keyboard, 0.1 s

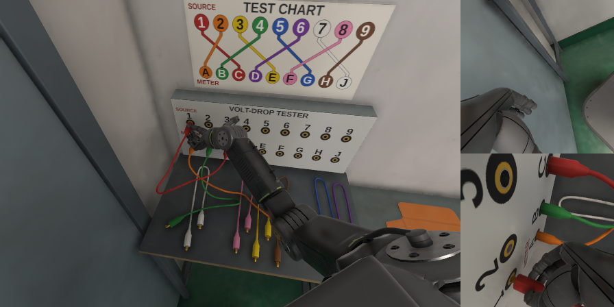R -138 494 573, -78 -13 62, -14 99 3, 13, tips 12 27 104, 19 52 105, 4 53 105, -8 36 47, -18 35 43. L -232 781 -111, 9 94 -33, 37 -34 -86, 81, tips 13 10 103, 18 -89 104, 3 -90 105, -11 -90 102, -24 -88 86. Base. Head -26 47. Camera 1573, 0 73 68, 100 0 0

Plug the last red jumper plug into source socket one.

R> w4 x13 middle 0 -1 -1
